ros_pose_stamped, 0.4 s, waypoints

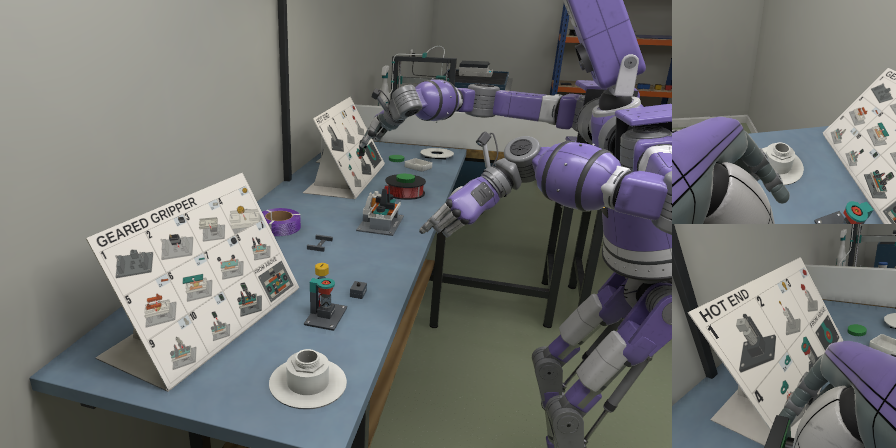R 681 -252 223, 59 0 -81, 0 -100 0, 15, tips 16 27 125, 16 68 125, 6 45 62, -10 44 56. L 498 372 227, 66 -24 -71, -35 -94 0, 16, tips 14 -25 124, 15 -69 125, 6 -44 74, -10 -40 66. Base. Camera 552 1397 657, 12 -91 -39, -99 -13 0
right_pose: {position: {x: 0.6813, y: -0.2516, z: 0.2231}, orientation: {x: 0.951, y: -0.001, z: 0.308, w: 0.000}}
right_gripper: {position: 0.0153}
right_thumb: {thumb_x: 0.0156, thumb_y: 0.0266, thumb_z: 0.1245}
right_index: {index_x: 0.0158, index_y: 0.0685, index_z: 0.1251}
right_middle: {middle_x: 0.0062, middle_y: 0.0452, middle_z: 0.0624}
right_ring: {ring_x: -0.0098, ring_y: 0.0436, ring_z: 0.0555}
left_pose: {position: {x: 0.4978, y: 0.3717, z: 0.2270}, orientation: {x: 0.909, y: -0.163, z: 0.377, w: 0.065}}
left_gripper: {position: 0.0163}
left_thumb: {thumb_x: 0.0145, thumb_y: -0.0250, thumb_z: 0.1244}
left_index: {index_x: 0.0148, index_y: -0.0690, index_z: 0.1251}
left_middle: {middle_x: 0.0065, middle_y: -0.0435, middle_z: 0.0741}
left_ring: {ring_x: -0.0100, ring_y: -0.0399, ring_z: 0.0659}
base: {forward: 0.0000, left: 0.0000, turn_left: 0.000}

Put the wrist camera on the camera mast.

right_pose: {position: {x: 0.6822, y: -0.2512, z: 0.2230}, orientation: {x: 0.952, y: -0.001, z: 0.307, w: 0.000}}
right_gripper: {position: 0.0000}
right_thumb: {thumb_x: 0.0170, thumb_y: 0.0396, thumb_z: 0.1215}
right_index: {index_x: 0.0171, index_y: 0.0569, index_z: 0.1223}
left_pose: {position: {x: 0.4982, y: 0.3721, z: 0.2263}, orientation: {x: 0.909, y: -0.163, z: 0.377, w: 0.065}}
left_gripper: {position: 0.0158}
left_thumb: {thumb_x: 0.0146, thumb_y: -0.0250, thumb_z: 0.1244}
left_index: {index_x: 0.0145, index_y: -0.0678, index_z: 0.1254}
left_middle: {middle_x: 0.0064, middle_y: -0.0437, middle_z: 0.0743}
left_ring: {ring_x: -0.0102, ring_y: -0.0400, ring_z: 0.0657}
base: {forward: 0.0025, left: 0.0684, turn_left: -0.059}
